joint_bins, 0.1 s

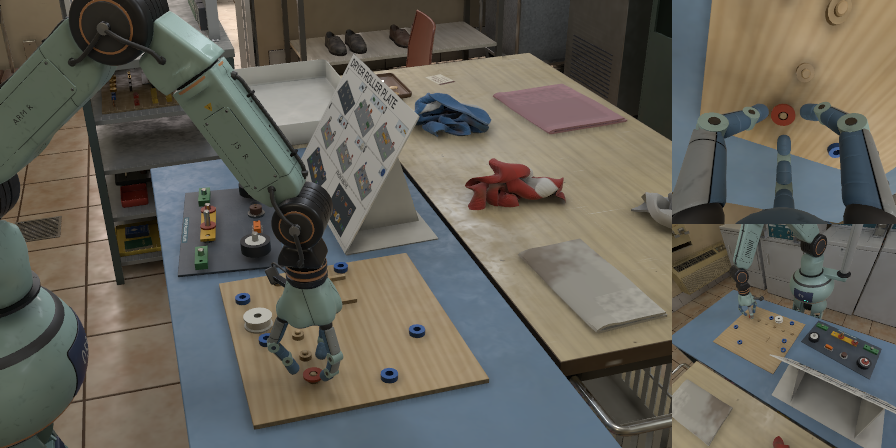R joints 23 38 105 3 33 -20, 452 -194 901, 0 0 -100, 100 -10 0, 42, tips 0 -29 146, 25 15 146, -25 14 147. Torso joints 321. Base. Camera 260 -1212 1685, 20 86 -47, 97 -25 -4

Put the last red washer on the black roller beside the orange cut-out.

128 129 128 128 128 128 76 128 128 128 128 128 128 128 128 128 128 128 128 128
